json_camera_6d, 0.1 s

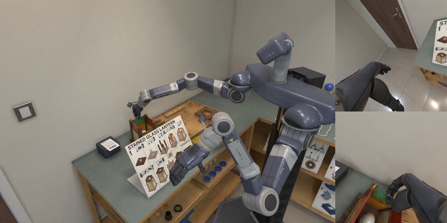R -207 37 1511, 2 84 54, -57 -44 69, 6, tips 15 35 124, 24 56 125, 6 56 125, -10 43 56, -22 42 51. L 74 231 802, 5 87 49, 96 -17 20, 96, tips 15 12 123, 21 -106 124, 4 -106 125, -13 -107 122, -28 -104 102. Base. Camera 963, -4 -87 -49
{"right": {"position": [-0.207, 0.037, 1.511], "rotation": [-0.820, 0.321, -0.474, -0.572, -0.437, 0.694], "gripper": 0.006, "thumb": [0.015, 0.035, 0.124], "index": [0.024, 0.056, 0.125], "middle": [0.006, 0.056, 0.125], "ring": [-0.010, 0.043, 0.056], "little": [-0.022, 0.042, 0.051]}, "left": {"position": [0.074, 0.231, 0.802], "rotation": [-0.260, -0.467, 0.845, 0.964, -0.169, 0.203], "gripper": 0.096, "thumb": [0.015, 0.012, 0.123], "index": [0.021, -0.106, 0.124], "middle": [0.004, -0.106, 0.125], "ring": [-0.013, -0.107, 0.122], "little": [-0.028, -0.104, 0.102]}, "base": [0.000, 0.000, 0.000]}

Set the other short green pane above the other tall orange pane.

{"right": {"position": [-0.197, 0.015, 1.502], "rotation": [-0.815, 0.328, -0.478, -0.579, -0.426, 0.694], "gripper": 0.012, "thumb": [0.015, 0.033, 0.124], "index": [0.024, 0.062, 0.125], "middle": [0.006, 0.061, 0.125], "ring": [-0.010, 0.040, 0.059], "little": [-0.022, 0.041, 0.052]}, "left": {"position": [0.075, 0.231, 0.801], "rotation": [-0.260, -0.467, 0.845, 0.965, -0.168, 0.204], "gripper": 0.096, "thumb": [0.015, 0.012, 0.123], "index": [0.021, -0.106, 0.124], "middle": [0.004, -0.106, 0.125], "ring": [-0.013, -0.107, 0.122], "little": [-0.028, -0.104, 0.102]}, "base": [0.000, 0.000, -0.001]}
